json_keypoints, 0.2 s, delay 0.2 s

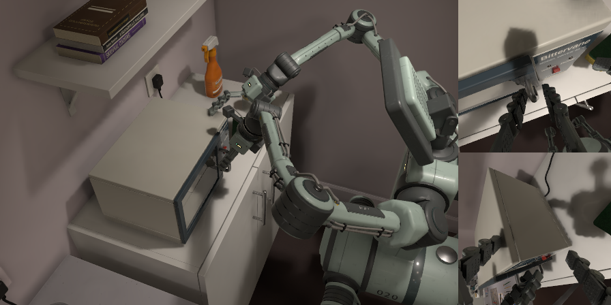R 624 -3 944, 60 48 -64, -50 -40 -77, 116. L 575 98 906, 46 -8 -88, -16 -99 0, 32. Camera 214 882 1779, 30 -65 -70, -92 -38 -4
{"right": {"points": [552.6, -61.2, 1021.2, 658.2, 24.0, 996.7, 590.5, -30.6, 892.2]}, "left": {"points": [519.1, 106.8, 1012.1, 570.5, 72.2, 906.2, 578.7, 123.4, 906.1]}}

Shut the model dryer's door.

{"right": {"points": [539.1, -78.1, 1051.7, 644.5, 6.8, 1024.8, 575.2, -48.7, 921.8]}, "left": {"points": [482.2, 109.9, 1049.4, 531.3, 61.5, 943.3, 543.8, 140.4, 943.2]}}
